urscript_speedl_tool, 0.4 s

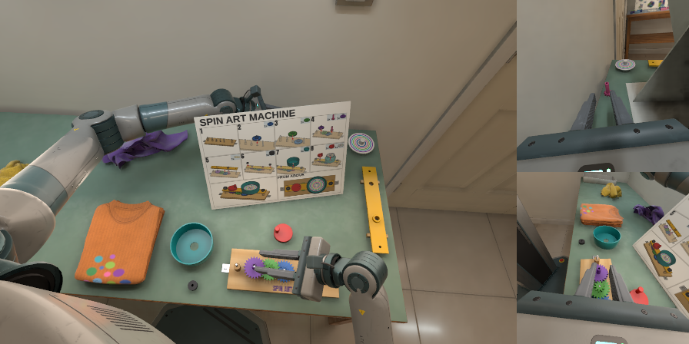R 0 739 170, -77 60 23, 28 -1 96, 30. L 102 751 651, 84 51 21, 24 -1 -97, 35. Base. Camera 832, -1 86 51, 100 2 0

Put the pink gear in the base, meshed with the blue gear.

speedl(in_tool([-0.056, 0.129, -0.138, -0.57, 0.03, 0.41]), a=5) # right
rq_move(183) # right
speedl(in_tool([0.047, 0.027, 0.086, 0.01, 0.09, -0.01]), a=5) # left
rq_move(192) # left
set_base([0.000, 0.000, 0.000])
